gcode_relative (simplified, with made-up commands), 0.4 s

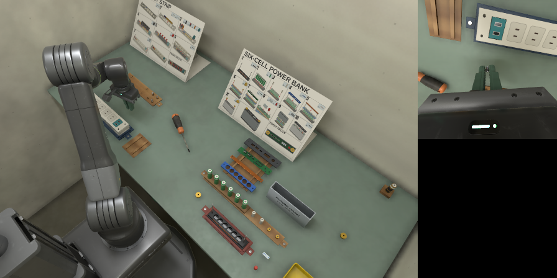R 397 385 914, 1 0 -100, -27 96 0, 8. Base. Camera 31 -435 1944, 39 38 -84, 70 -72 1

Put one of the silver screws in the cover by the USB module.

G91 G1 X-49.7 Y-19.4 Z-5.7 A-0.3 B0.2 C21.8 S0.0
